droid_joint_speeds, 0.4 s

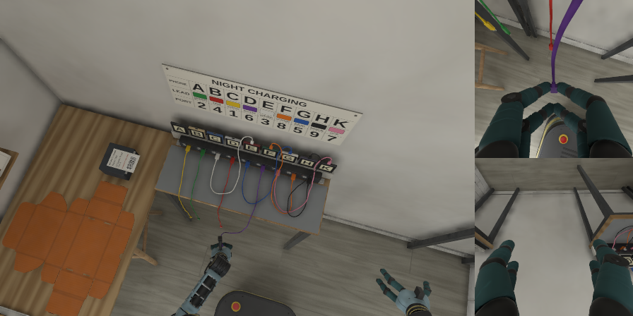R joints 27 76 21 132 -92 109 128, 391 -350 1056, 57 0 -82, 0 100 0, 112, tips 19 -66 131, 19 66 131, -19 66 131, -19 -66 131. L joints -21 20 -13 113 -1 -69 130, 372 254 558, 38 11 -92, 30 -95 1, 5, tips 19 11 129, 19 -11 130, -19 -5 130, -19 5 130. Torso joints 568. Base. Camera 249 139 2227, 32 10 -94, 28 -96 0

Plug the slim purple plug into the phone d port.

[0.00, 0.01, 0.00, 0.00, 0.00, 0.00, 0.00, 0.00, 0.000, 0.000, 0.000, 0.000, 0.000, 0.000, 0.000, 0.000, 0.000, 0.000, 0.000, 0.000, 0.20, 0.17, 0.36, 0.51, 0.56, -1.01, 0.02, 1.00, 0.000, 0.000, 0.000, 0.000, 0.000, 0.000, 0.000, 0.000, 0.000, 0.000, 0.000, 0.000, -0.001, 0.000, 0.000, 0.000]
